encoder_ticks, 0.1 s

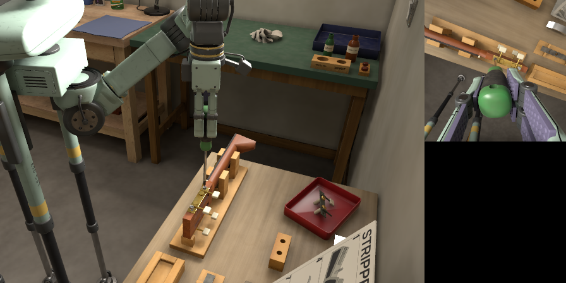R joints -25 124 63 90 53 110 -83, 587 -229 278, 0 -3 -100, 4 -100 3, 31. Torso joints 618. Base. Camera 626 -892 689, -3 82 -57, 100 5 3
1759,3456,2768,3071,2653,3299,1109,31,618,0,0,2048

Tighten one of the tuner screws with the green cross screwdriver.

1756,3458,2770,3075,2650,3295,849,22,617,0,0,2048
